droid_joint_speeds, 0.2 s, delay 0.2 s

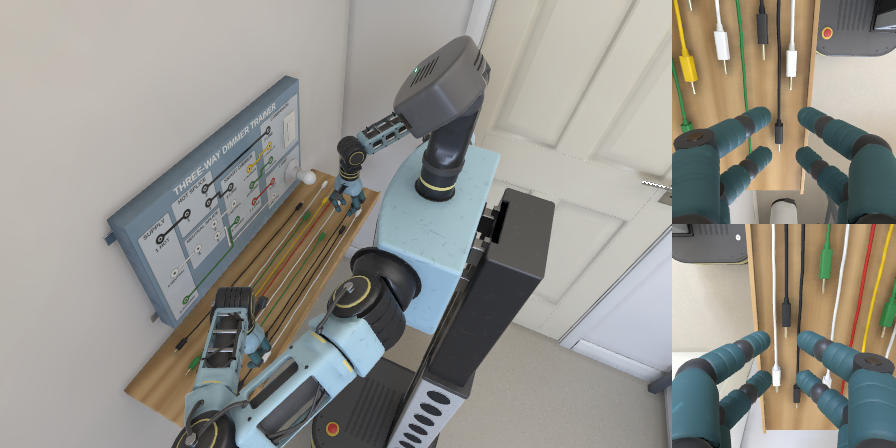R joints 57 82 -89 126 66 -68 49, 330 -312 104, 0 0 -100, 100 0 0, 19, tips 19 -18 131, 19 18 131, -19 18 131, -19 -18 131. L joints 56 70 -87 129 62 -75 62, 329 240 104, 0 0 -100, -100 0 0, 19, tips 19 18 131, 19 -18 131, -19 -18 131, -19 18 131. Torso joints 797. Base. Camera 2 545 1016, 26 -62 -74, -90 -43 5

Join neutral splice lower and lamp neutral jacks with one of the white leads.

[-0.05, -0.13, 0.01, -0.60, 0.16, 0.20, -0.47, 0.83, 0.000, 0.000, 0.000, 0.000, 0.000, 0.000, 0.000, 0.000, 0.000, 0.000, 0.000, 0.000, -0.02, -0.69, 0.00, -0.55, -0.08, -0.07, 0.13, 0.82, 0.000, 0.000, 0.000, 0.000, 0.000, 0.000, 0.000, 0.000, 0.000, 0.000, 0.000, 0.000, 0.000, 0.000, 0.000, 0.00]
